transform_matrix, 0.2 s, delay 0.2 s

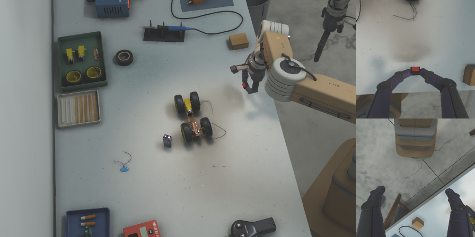R 346 16 183, 0 0 -100, 0 100 0, 126, tips 0 -74 146, 0 74 147. L 515 217 57, 25 -3 -97, 79 -57 22, 15, tips 0 15 146, 0 -16 146. Camera -103 1282 1617, 38 -43 -82, -79 -61 -4
right matrix: -1.000 -0.001 -0.002 0.346 -0.001 1.000 -0.002 0.016 0.002 -0.002 -1.000 0.183; gripper: 0.126; thumb: 0.000 -0.074 0.146; index: 0.000 0.074 0.147
left matrix: 0.554 0.794 0.250 0.515 0.824 -0.566 -0.026 0.217 0.121 0.221 -0.968 0.057; gripper: 0.015; thumb: 0.000 0.015 0.146; index: 0.000 -0.016 0.146

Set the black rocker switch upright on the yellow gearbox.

right matrix: -1.000 -0.001 -0.001 0.346 -0.001 1.000 -0.001 0.016 0.001 -0.001 -1.000 0.183
left matrix: 0.613 0.663 0.431 0.523 0.687 -0.716 0.124 0.228 0.390 0.220 -0.894 0.058; gripper: 0.000; thumb: 0.000 0.010 0.144; index: 0.000 -0.007 0.143
